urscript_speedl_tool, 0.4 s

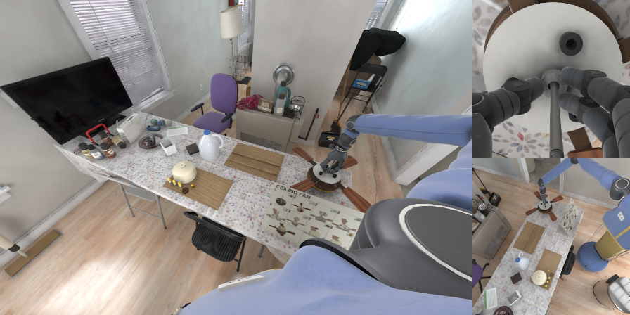R 601 818 675, 0 100 -1, 100 0 6, 15, tips 0 -19 176, 15 19 177, -15 19 177. Base. Head -23 46. Camera 1701, 0 72 69, 100 1 0

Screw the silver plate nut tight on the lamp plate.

speedl(in_tool([0.001, 0.000, 0.003, 0.01, 0.00, 1.18]), a=5)
rq_move(254)
set_thumb([0.000, 0.000, 0.000])
set_index([0.000, 0.000, 0.000])
set_middle([0.000, 0.000, 0.000])
set_base([0.000, 0.000, 0.000])
set_head([0.00, 0.00])
